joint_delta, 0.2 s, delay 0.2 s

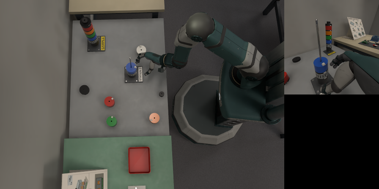R joints 10 47 135 -55 54, 536 -49 128, 49 41 -77, 64 -77 0, 67, tips 15 5 124, 21 86 125, 4 88 126. Torso joints 709. Base. Camera 482 402 1478, 3 -22 -98, -99 -11 0

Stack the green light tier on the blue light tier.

R502479524502495505t500496500i500505500m500504500 B500500500
